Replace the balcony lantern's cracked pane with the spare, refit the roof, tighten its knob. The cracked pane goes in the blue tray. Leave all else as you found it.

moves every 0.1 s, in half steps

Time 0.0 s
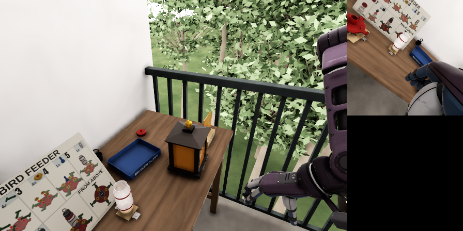C532 R548605316500600500416500554081t513490603i518589604m503590605r489590602l476588586e589528360

hold
R500498500
R500492500e500492500
R500484500e500484500
R500476500e499474499
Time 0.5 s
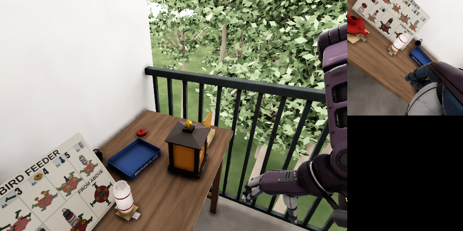C532 R548604317500600500416500554081t513490603i518589604m503590605r489590602l476588586e589527360

R501470499e499468499
R501462499e499460499
R500454500e500456500
R500446500e503452503
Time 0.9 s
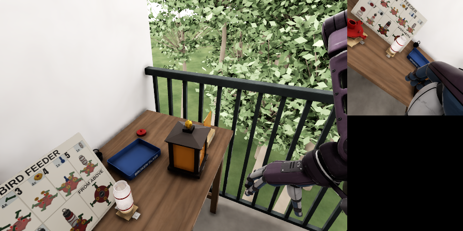C532 R549596317500600500416500554081t513490603i518589604m503590605r489590602l476588586e589519360

R500444500e503452503
R499448499e501452501
R499452499e500454500
R501454499e500456500
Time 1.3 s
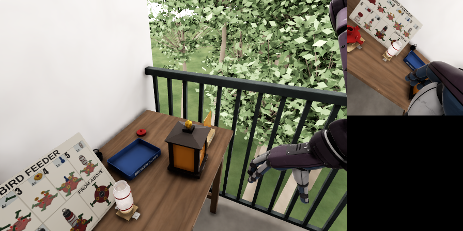C532 R548585317500600500416500554081t513490603i518589604m503590605r489590602l476588586e590509360

R501454499e500454500
R500456500e500454500
R500454500e500454500
R500456500e500456500
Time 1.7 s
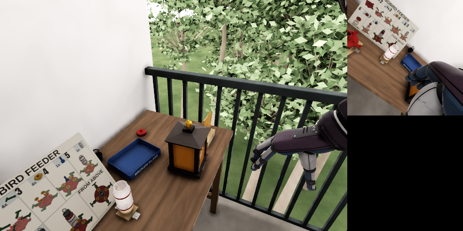C532 R548575317500600500416500554081t513490603i518589604m503590605r489590602l476588586e590500360

R500458500e499456499
R499456499e499456499
R500454497e500454500
R501454499e500454500
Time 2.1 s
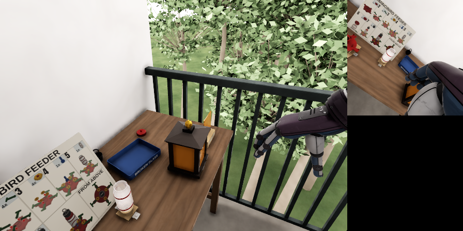C532 R548566316500600500416500554081t513490603i518589604m503590605r489590602l476588586e590491360

R500454500e500454500
R500456500e500456500
R500456500e500456500
R500456500e500456500
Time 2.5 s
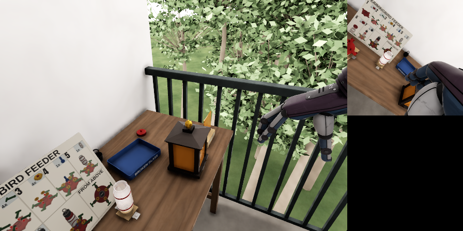C532 R548557317500600500416500554081t513490603i518589604m503590605r489590602l476588586e590481360

R500456500e500456500
R501456499e500456500
R501454499e500456500
R499458499e499456499
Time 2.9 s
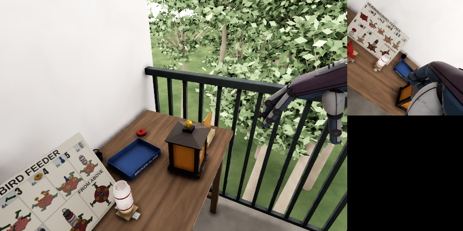C532 R549548317500600500416500554081t513490603i518589604m503590605r489590602l476588586e590472360

R499456499e500454500
R500456500e500454500
R500454500e501454501
R500456500e500456500
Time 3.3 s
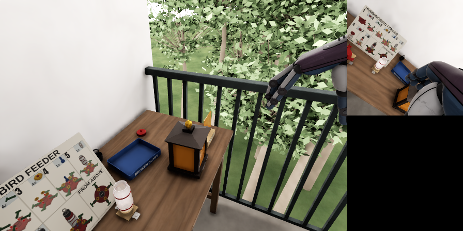C532 R548539317500600500416500554081t513490603i518589604m503590605r489590602l476588586e590463360

R501456499e500456500
R501456499e500456500
R500456500e500456500
R500456500e500456500
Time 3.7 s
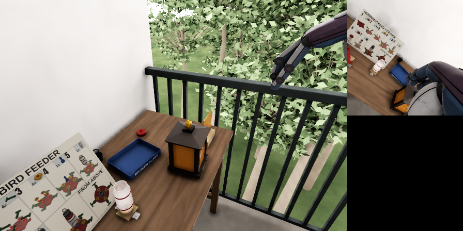C532 R549530317500600500416500554081t513490603i518589604m503590605r489590602l476588586e590454360

R500460500e499458499
R500468497e496460496
R499476499e496468496
R500484500e497480497
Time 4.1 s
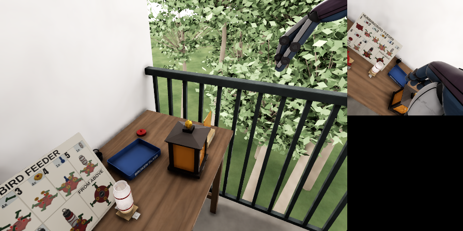C532 R548523316500600500416500554081t513490603i518589604m503590605r489590602l476588586e589446360

R500492500
hold
hold
hold
Rr500496501
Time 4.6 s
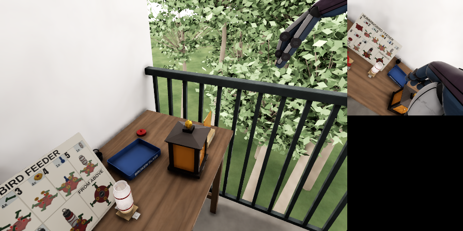C532 R548522317500600500416500554081t513490603i518589604m503590605r489590602l476588586e589445360

Ri501500500m501500500r500476499l501487505
Ri502500500r501449481l504461502
Rm502500500r502449459l506446482
Rr503469456l505459462
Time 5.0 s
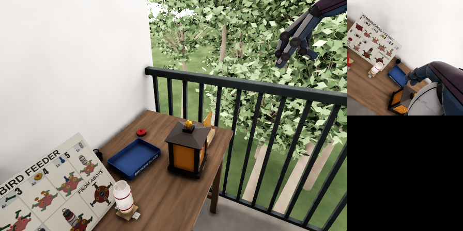C532 R548522317500600500416500554081t513490603i519589604m504590605r490542586l479551588e589445360

Rr502492470l503482463
Rr500500489
Rr500501497l501500495
Rr500500499l500500498 B502501500
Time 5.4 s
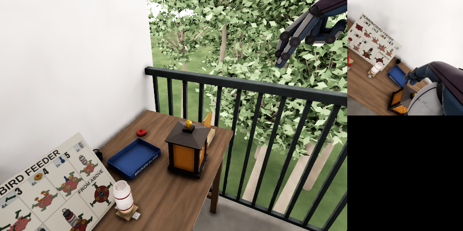C532 R548522317500600500416500554081t513489603i520589604m505590605r492534557l482533552e589445360

Rr500500499 B510505500
Rl500500499 B523510500
Rl500500499 B536516501
B546521501
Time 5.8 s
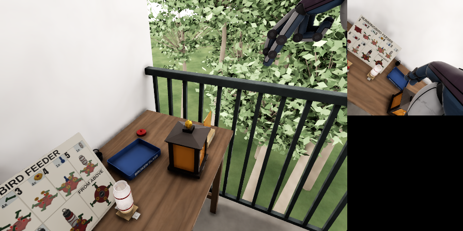C532 R541522318499600500416499554081t513489603i520589604m505590605r492534556l482532551e580445361

B553524501
B556525501
B555524501
B550522501
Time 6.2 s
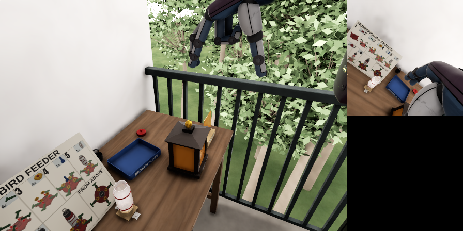C532 R514523321500600500416500554081t513489603i520589604m505590605r492534556l482532550e555445364

B541519501
B529513501
B516507500
hold
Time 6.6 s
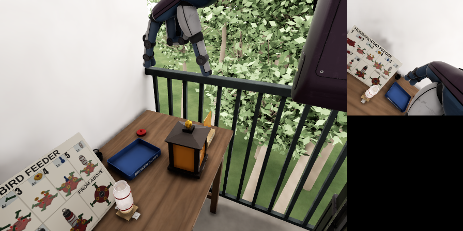C532 R498523323501600500415500553081t513489603i520589604m505590605r492534556l482532550e541445366

hold
hold
hold
hold
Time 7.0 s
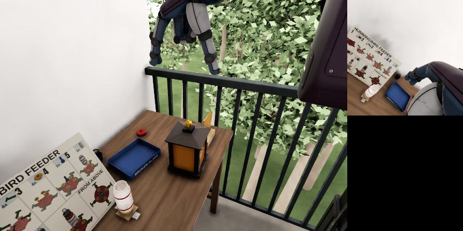C532 R501522323500600500415500553081t513489603i520589604m505590605r492534556l482532550e541445367

hold
hold
hold
hold
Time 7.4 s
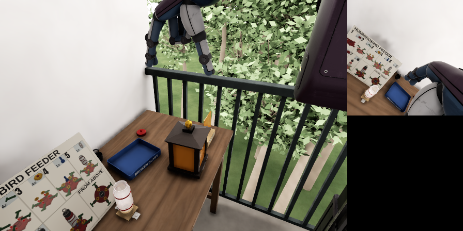C532 R500522323500600500415500553081t513489603i520589604m505590605r492534556l482532550e541445367

R503500500497502500500
R500504503489510497500
R500508506471526489500e496504531
R500510508450546481500e494508552
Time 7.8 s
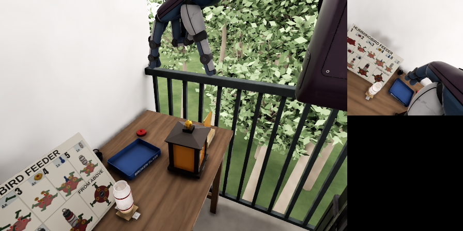C532 R500523323503600491420508560081t513489603i520589604m505590605r492534556l482532550e540446370

R498510510429568476500e493514575
R493508512412590467500e492524597
R482502516395616455500e496538619
R462494527386638445500e501552630
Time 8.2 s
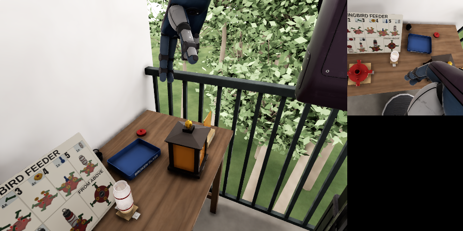C532 R499524324498575434472563573081t513489603i520589604m505590605r492534556l482532550e539450388

R439490549381658434500e512568639
R418494585378674419500e525584641
R405514627376686405500e539598639
R404546672373692394500e554608631
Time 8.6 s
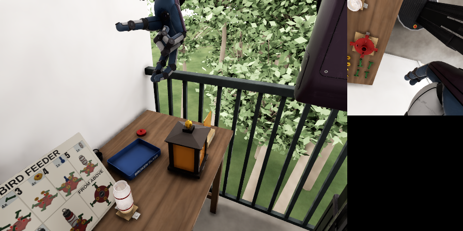C532 R481522340431528433556579475081t513489603i520589604m505590605r492534556l482532550e544466416

R423590711375692390500
R462632735379688391500
R513666740386684396500
R563686723399674403500
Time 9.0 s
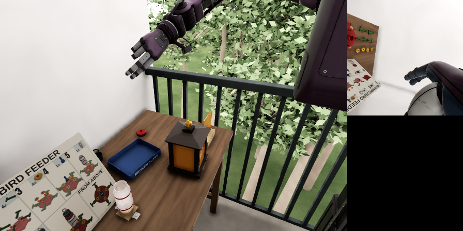C532 R472548389426567507481489403081t513489603i520589604m505590605r492534556l482532550e559489437

R605686689414658414500
R629668650432640427500e580562530
R632640609448616442500e570544519
R615604573465590456500e555532512
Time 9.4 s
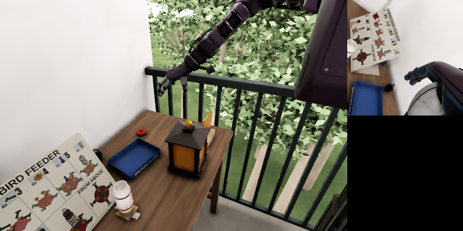C532 R498584422484598508404487477081t513489603i520589604m505590605r492534556l482532550e577503444

R583568542477560470500e539520507
R545532518489530483500
hold
hold
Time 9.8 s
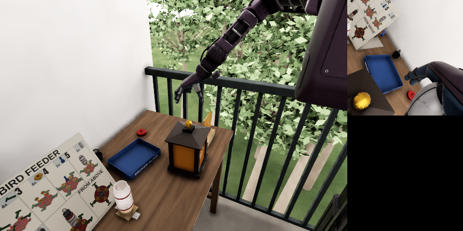C532 R511593428500600499400500506081t513489603i520589604m505590605r492534556l482532550e582506445

R496498496
R499498496501500501500
R499500496500502500500t500504501i500495501m500495500
R500506492500516500500t500512501i500485501m500488500
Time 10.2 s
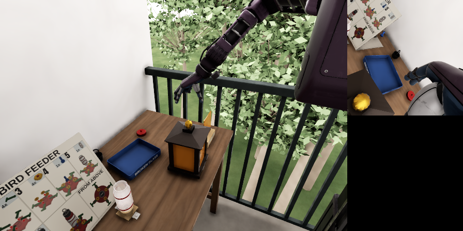C532 R511593428500600500400500507081t513490603i520588605m505589605r492534556l482532550e582506445

R500514486500534500500t500511501m500488500e511550498
R499524479501552501500t500513500i500489500m500488500
R499528476501564501500t500504500i500499500m500498500
R499530473501570501500t501521499i500491500m500490499r500500498l501501498
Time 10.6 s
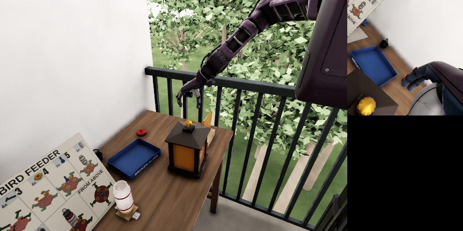C532 R510597425500600500408500538058t513504604i520573605m505575605r492534556l482532550e582517444

R499530473500570500500t500505500i500499500m500498500r500500499l501500500e454550483
R501532475501570499500t501522497i500490499m500489498r500500499l500500499e441542478
R501532477501570499500t499494500i500502500m500500501r500500501l500500501e437540474
R501532483500570500500e437534471
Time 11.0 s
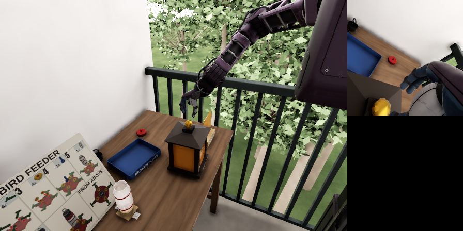C532 R511604420500600500437500577035t513519604i520567605m505568604r492534555l482533549e571526439

R499532487500570500500m500503501e416504469
R499530493500568500500e395470464
R499526499503566500500e398466458
R499520501503558500500e426480462
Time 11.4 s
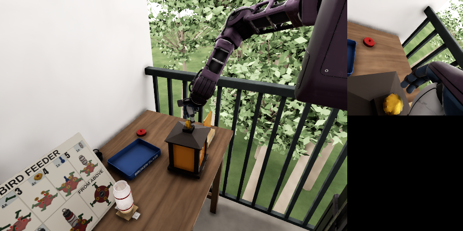C532 R510610419499600500479500598050t512508605i520571606m505570605r492534555l482533550e553524432

R500516500501546499500e453496470
R501508499500526500500e477500484
hold
R500498497500502500500
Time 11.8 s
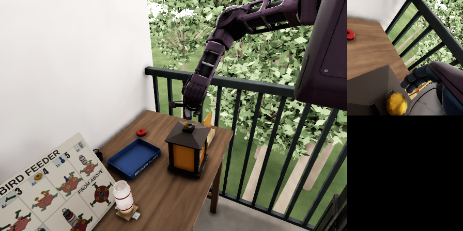C532 R510613419499600500501500600050t512508605i520571606m505570605r492534555l482533550e546523428

hold
hold
R497504494t500511500i500490500m500489500
R496508493t500512500i500489500m500488500
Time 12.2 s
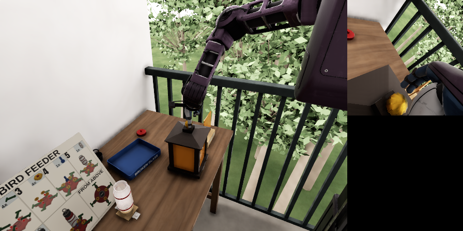C532 R510613419500600500501500600047t512509605i520570606m505569605r492534555l482533550e546524428

R496506496500498500500t500512500i500489500m500488500
Rt500510500i500494500
R501500499t500503500i500494500m500495500
Rt501504499i500497499m500497499
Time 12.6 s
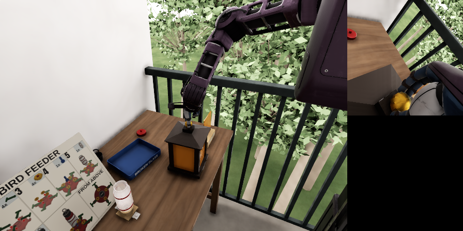C532 R510614418500600500501500600026t512520605i520558606m505558606r492534555l482533550e546524428

R501500499500498500500t502515496i499493498m500492497r500500498l500500498
Rt503526490i499489496m499488494
R500500497501496499500t503528489i499488496m499487494r500500497l501500498
R500498497501494499500t502529489i498486496m499485494l501500498
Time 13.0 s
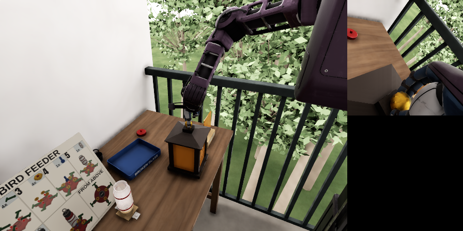C532 R510614418500600500499500600022t513522604i520556605m505556605r492534553l482533548e546524428

R501498499500490500500r500500498
R501498499500482500500r500500498l500500498
R501498499500466500500r500500498l500500498
R500498497500446500500t501527490i499487496m500487495r500500498
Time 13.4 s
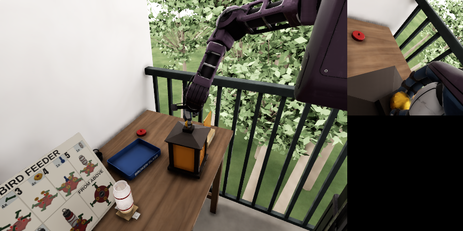C532 R510614418500600500486500599022t514521604i519556605m504556605r492534551l482533546e547523429

R500500497500420500500t500525490i499488496m501488495r500500498l500500498e548492534
R500500497500398500500t500524491r500500498e586506548
R501500499499388501500t500523492i498489497m501489496r500501498l500501498e610514550
R501498499499384501500i498490497e612510543
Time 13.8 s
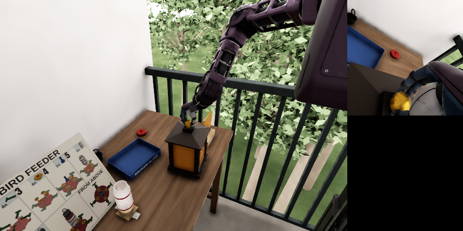C532 R510614418500600500429501570022t512521604i520555605m506556605r492534549l482533544e561524437

R501498499500384500500t501522493m499489496e582496530
R499498499501384501500i498490497r499501499l500501499
R499498499500384500500t501521493m499489496
R499498499500384500500
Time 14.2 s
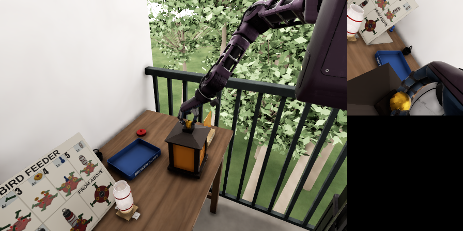C532 R510614418500600501400500497022t512521604i520556605m505556605r491535547l482535543e571520441

R497498500500384500500i498491497r500501499
R497498500499382501500m500490496e451490486
R496498498499382499500e458516482
R497498497499384499500i499490497e465540478
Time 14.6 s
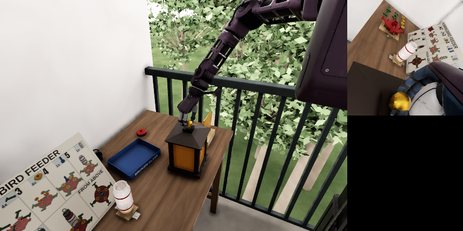C532 R510614418499600500434499425022t513521604i520556605m505556605r492536547l482535542e563518439

R499498499501384499500t500523492m500489496e460550472
R499498499501384499500t500524492i499489497
R499498499501386499500m500488495
R499498499501384499500i498488497
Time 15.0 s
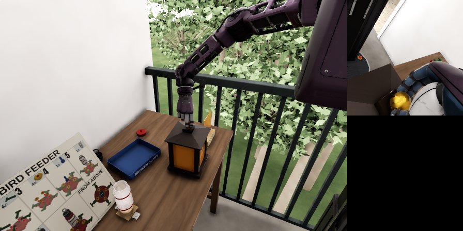C532 R510614418500600500508500400022t513522604i521556605m505556605r492536547l482535542e552526432

R497498497500384500500
R497498497500384500500
R499498496501384499500t500521493i498489496m500488495e433494440
R499498496501386499500
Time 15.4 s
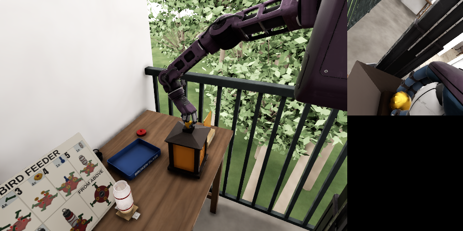C532 R510614418500600500578500437022t512522604i520556605m504556605r492536547l482535542e539528420

R499498496501386499500t501520494i498490497m501489496
R499498496500388500500e466470472
R500498497500412500500t501522493i498489497m500488495
R500498497500442500500e492486497
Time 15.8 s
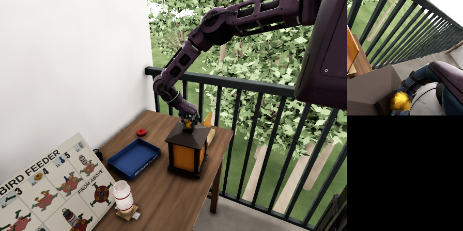C532 R510614418500600500600500506022t512521604i520556605m505556605r492536547l482535542e531523414

R499498496500458500500i498490497
R499498496500462500500m500489496
R499498496501462501500
R500498497501458501500
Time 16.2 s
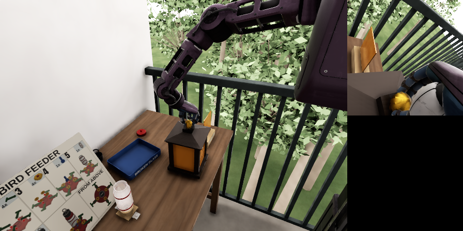C532 R510614418500600500594500534022t511521604i520556605m505556605r492536547l482535542e531521414

R500498497500432500500e501488507
R501498499500404500500e512484519
R501498499500388500500e519484526
R501498499500386500500e520486528
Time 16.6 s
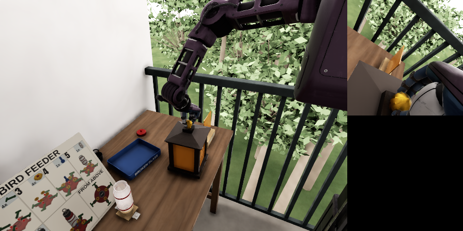C532 R510614418500600500558500581022t511521604i520556605m505556605r492536547l482535542e532518417

R501498499500386500500e520482528
R501498499500386500500t502521493e540494542
R501498499500386500500e563506559
R501498499499390501500e585518568
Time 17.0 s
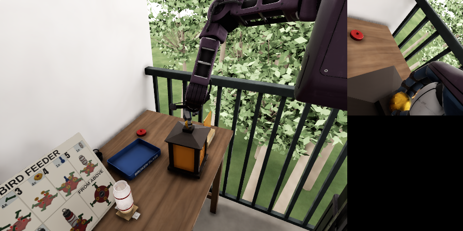C532 R509614418501600500482500598022t511521604i520556605m505556605r492536547l482535542e540516425

R501498499500408503500e586520560
R501498499501430501500e572514545
R501498499501462501500
R501498499500486500500
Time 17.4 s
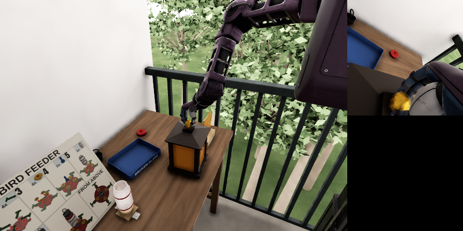C532 R510614418500600500436500577022t512521604i520556605m505556605r492536547l482535542e553519434

hold
hold
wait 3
R501496499
hold
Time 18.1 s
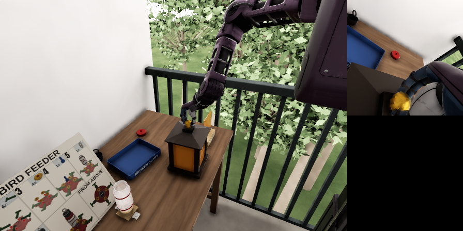C532 R510614418500600500435500576022t512521604i520556605m505556605r492536547l482535542e554519434

hold
R501496499500502500500t500516496i499493498m500492497
R501496499500506500500t500505499i500497499m500497499e511510503
R503498497500514500500t500499500i500501500m500501500e513520502
R503498497501526501500t500497500i500503500m500503500
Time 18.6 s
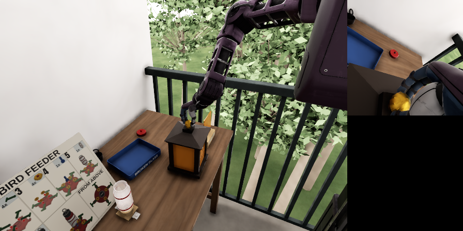C532 R510614418500600500439500579024t512520605i520556605m505557606r492536547l482535542e555521435

R503498497500548500500t500496500i499505500m500505500
R499498496500570500500t500495500i499506500m500505500r500500503l500499503e471520478
R500500494500590500500t501497500i500504500r500499503e447510464
R500500494501604499500t501499500i500501500r500498506l500498505e422488449
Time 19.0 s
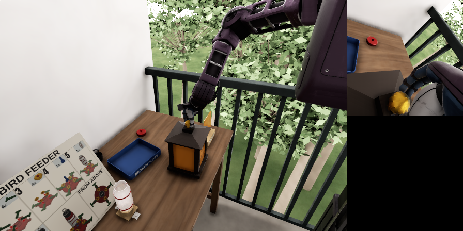C532 R510614418500600499480500598034t512515605i519563605m505562606r492535549l482534544e550524430

R499498496501612499500t501501500r500499504l500499502e420476444
R497496497501614499500t500501500i500499500r500500503e427472442
R499498499500614500500r500500503l501500501e446482451
R499498499501614501500r500500502
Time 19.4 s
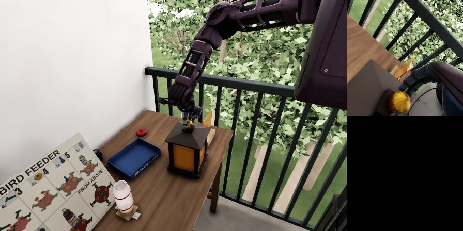C532 R510614418500600500555500583034t513516605i519562605m505563606r492534553l482533547e535520420

R500498497500614500500e488520481
R503498497499614499500r500500501l500500501e491520484
R500498497500614500500l500500501e492514486
R499498496500612500500l500500501e497514491
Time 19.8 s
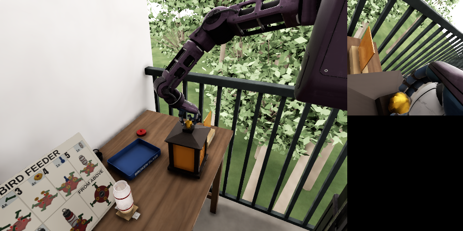C532 R510613418500600500598500518034t513516605i519562605m505563606r492534555l482533548e533523416

R500500494500614500500l500500502
R502498496500612500500
R501498499500614500500
R501500499500614500500
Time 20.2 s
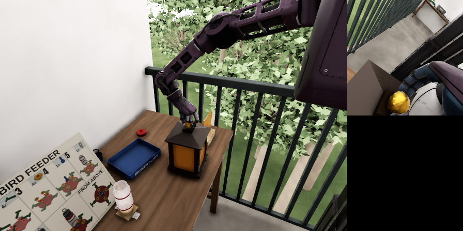C532 R510613418500600500582500442034t513516605i519562605m505563606r492534555l482533550e538527420

R501500499500612500500
R502498496501612501500
R500498497500612503500
R500498497500612503500
